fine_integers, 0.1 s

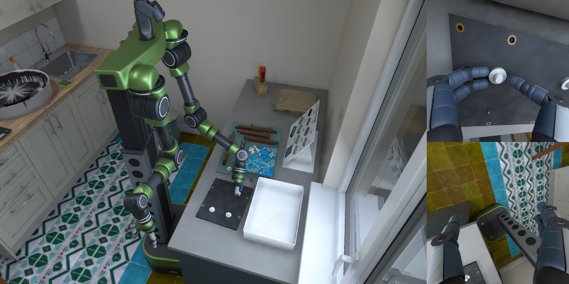R 21 -494 196, -35 -1 -94, -89 32 33, 126, tips 0 -75 146, 12 74 147, -12 74 147. L 431 -54 16, -1 -13 -99, -13 -98 13, 28, tips 0 23 129, 12 -22 131, -12 -22 131. Base. Camera 491 -1180 1443, -12 73 -67, 99 14 -3
2134,-49368,19554,16528,-23029,-2901,12610,0,-7488,14557,1152,7368,14672,-1151,7367,14672,43121,-5434,1644,29996,-2002,-63,2821,0,2319,12925,1152,-2204,13120,-1151,-2220,13097,0,0,0

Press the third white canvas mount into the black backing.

2117,-49365,19558,16535,-23035,-2902,12610,0,-7483,14560,1152,7360,14675,-1152,7360,14675,43130,-4824,2983,29996,-2010,-69,2854,0,2329,12918,1152,-2282,13110,-1151,-2277,13091,1,6,0
